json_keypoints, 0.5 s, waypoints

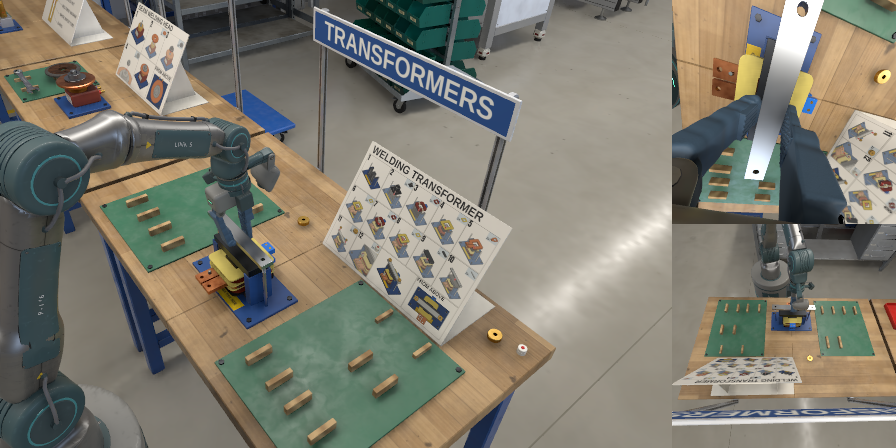R 521 174 148, 10 0 -99, 99 5 10, 30. Base. Camera 124 -666 929, 48 61 -63, 81 -59 4
{"arm": {"points": [509.4, 173.5, 267.1, 496.9, 172.7, 145.2, 546.1, 175.0, 150.2]}, "base": [0.0, 0.0, 0.000]}

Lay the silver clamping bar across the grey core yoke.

{"arm": {"points": [510.7, 172.2, 260.2, 512.6, 172.0, 139.8, 532.5, 173.0, 141.8]}, "base": [0.0, -0.1, 0.000]}
